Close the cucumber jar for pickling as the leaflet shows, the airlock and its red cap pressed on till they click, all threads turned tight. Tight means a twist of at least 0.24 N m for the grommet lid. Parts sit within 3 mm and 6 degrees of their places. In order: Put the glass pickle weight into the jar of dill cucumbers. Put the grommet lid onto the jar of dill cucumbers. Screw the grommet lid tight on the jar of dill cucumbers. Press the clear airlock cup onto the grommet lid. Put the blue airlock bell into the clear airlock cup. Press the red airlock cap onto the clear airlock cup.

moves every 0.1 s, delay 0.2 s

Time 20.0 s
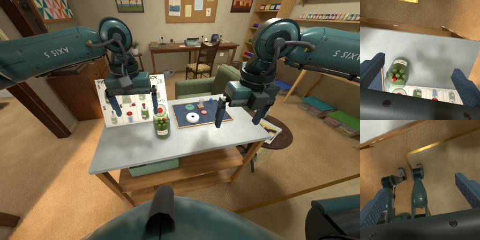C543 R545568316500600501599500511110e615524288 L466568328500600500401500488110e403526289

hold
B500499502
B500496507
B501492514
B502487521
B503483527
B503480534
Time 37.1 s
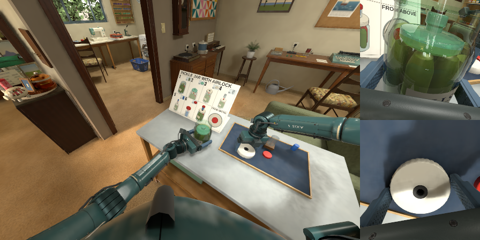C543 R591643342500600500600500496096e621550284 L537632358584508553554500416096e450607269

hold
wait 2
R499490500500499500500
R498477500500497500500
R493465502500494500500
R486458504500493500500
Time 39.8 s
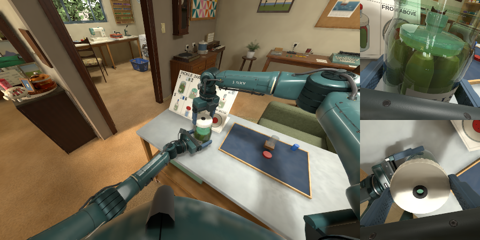C543 R531604360500600500590500545090e587538310 L537632358584508553553500415096e450607269

R504510493500494500500
R502510498500491500500
R500510500500491500500
R500509500500493500500
R501505500500496500500
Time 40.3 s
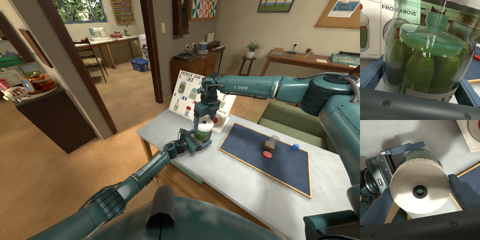C543 R533608357500600500585500553090e589540309 L537632358584509553553500415096e450607270

R501504500500498500500
hold
hold
R501504500500508500504
R501504500500519500500
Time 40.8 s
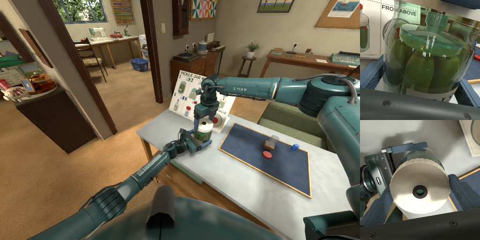C543 R532609357500600500582500558090e589541310 L537632359584508553553500415096e450607270

R501504500500533500500e500498500
R501504500499546499500e499497500
R501504500499552499500e498499501
R501504500500553499500e500500500
R500504500500553499500e498499501
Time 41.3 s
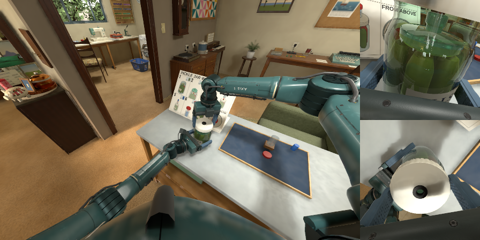C543 R533609357500600500600500505090e589539310 L537632359584509553553500415096e450607270

R500504500499553499500
R500503500499553499500
R500503500499553499500
R500503500499553499500
R500503500499553499500
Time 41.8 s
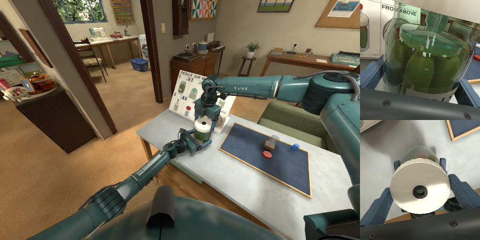C543 R533609357500600500559501419090e589539310 L536632359584509553553500415096e450607270

R500503500499553499500e497496501
R500503500499552499500
R499502501499553500500
R499502501498554500500
R499502501499553500500
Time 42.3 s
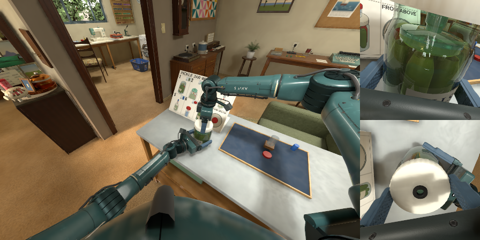C543 R533610357500600501465501406090e589537310 L536632359584509553553499415096e450607270

R499502501499552500500
R500502501499553500500
R500502501499554500500e498494500
R500501502500553500500
R500501502500553500500
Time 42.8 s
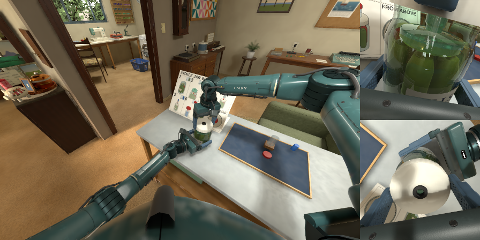C543 R533610357501600500405501469090e588537310 L537632359584509553553500415096e450607270

R500501502500553500500
R501501502500553500500
R501501502500553499500
R501501502500553499500
R501501501500553499500
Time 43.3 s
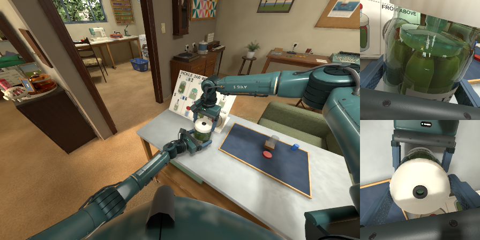C543 R532610357500600500428500570090e587534310 L537632359584509553553500415096e450607270

R501500501499553499500
R502500501499553499500e496494501
R502500501499550499500
R501500500499530499500
R501500500499511499500
